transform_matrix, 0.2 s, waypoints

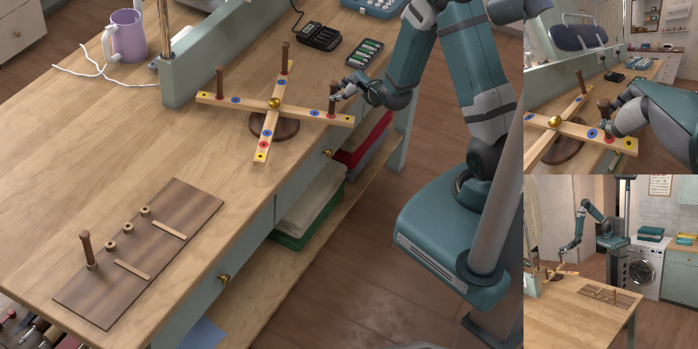R 580 -83 139, 62 38 -69, 56 -83 4, 4, tips 17 34 123, 16 61 125, 7 45 63. Camera -441 1053 1358, 53 -46 -71, -65 -76 1
matrix: 0.553 0.559 0.618 0.580 0.408 -0.828 0.384 -0.083 0.727 0.040 -0.686 0.139; gripper: 0.004; thumb: 0.017 0.034 0.123; index: 0.016 0.061 0.125; middle: 0.007 0.045 0.063

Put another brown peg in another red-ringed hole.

matrix: 0.554 0.558 0.618 0.579 0.407 -0.829 0.383 -0.082 0.726 0.039 -0.687 0.138; gripper: 0.000; thumb: 0.018 0.049 0.119; index: 0.019 0.046 0.119
